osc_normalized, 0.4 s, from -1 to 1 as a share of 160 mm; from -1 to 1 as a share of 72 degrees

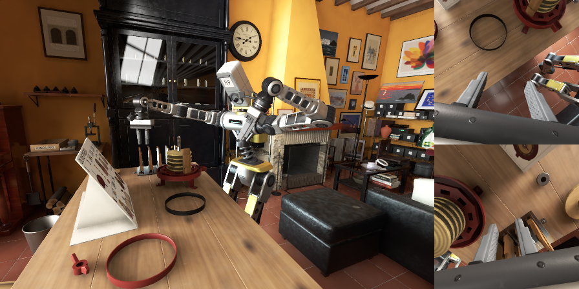R 611 -188 221, 0 0 -100, 71 -70 -1, 29. L 404 332 306, 20 -43 -88, -91 -42 0, 62. Base. Camera 998 864 425, -64 -74 -20, -76 65 2

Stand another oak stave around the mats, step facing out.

[-0.091, -0.616, -0.186, 0.001, 0.000, 0.270, 0.48, 0.000, 0.000, 0.000, 0.000, 0.000, 0.000, -0.12, 0.000, 0.000, 0.000]
